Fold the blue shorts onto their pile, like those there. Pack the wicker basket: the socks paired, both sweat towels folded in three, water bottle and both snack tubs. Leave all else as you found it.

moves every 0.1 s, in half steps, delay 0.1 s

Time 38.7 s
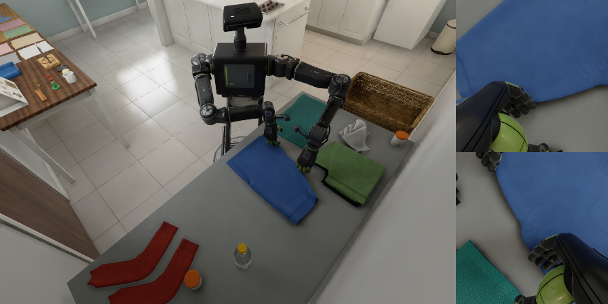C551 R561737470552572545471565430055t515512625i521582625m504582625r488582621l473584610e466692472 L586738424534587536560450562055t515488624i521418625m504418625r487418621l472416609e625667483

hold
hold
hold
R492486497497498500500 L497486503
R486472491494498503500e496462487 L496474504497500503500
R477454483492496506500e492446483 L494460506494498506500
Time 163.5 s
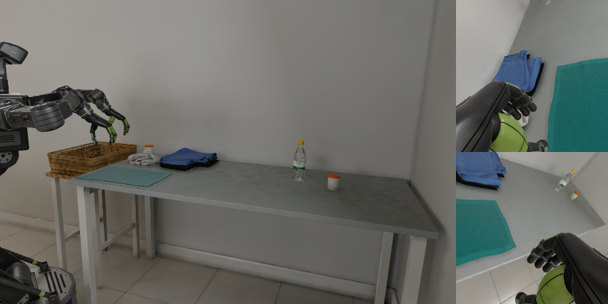C512 R360572613498600506595500533047t515516624i521578626m504578625r488578622l473580609e344534526 L355574690500600500404500473046t515484624i521423625m504422625r488422621l473419609e269527731

B501480444
B501484454
B502488468
B501493482
L497500505500500500500
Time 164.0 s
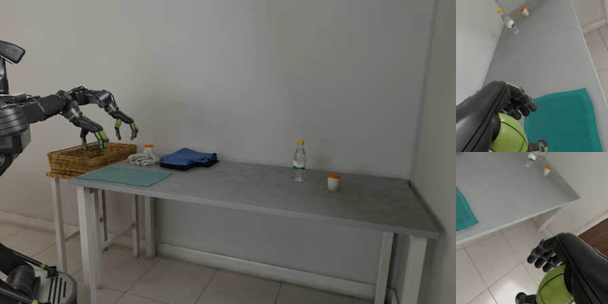C512 R363572582500600506599500513047t515516624i521578626m504578625r488578622l473580609e330534499 L373574657500600500400500493046t515484624i521423625m504422625r488422621l473419609e297528715

hold
hold
L497496499
hold
hold
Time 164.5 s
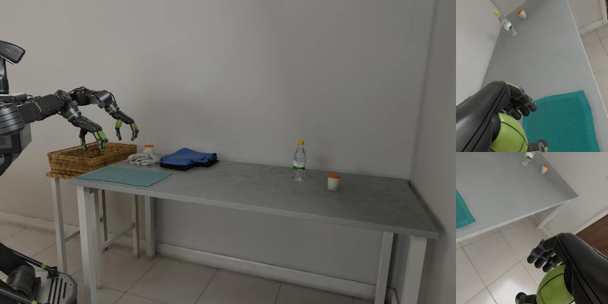C512 R362572582500600506599500513047t515516624i521578626m504578625r488578622l473580609e330534499 L373574658500600500400500493046t515484624i521423625m504422625r488422621l473419609e298527715

L498498501
hold
hold
R496502501 L496502501
R498514501e500516500 L497514499e501516497
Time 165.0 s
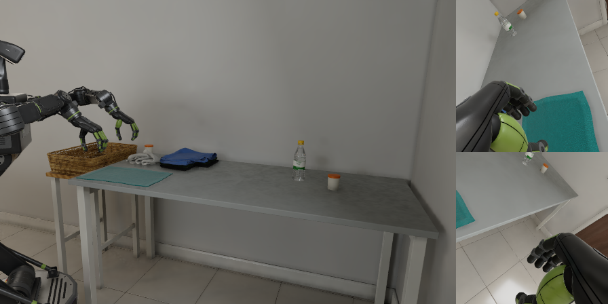C512 R363572581500600506599500513047t515516624i521578626m504578625r488578622l473580609e329534499 L373574657500600500400500493046t515484624i521423625m504422625r488422621l473419609e298528715

R498530501e500534500 L498530501e501534497
R498544501e500548500 L496544501e502548499
R498548501e500548500 L496548501e500550500
R496546501e500546500 L498548501e502548499
R496538501e500542500 L499540503e502542499
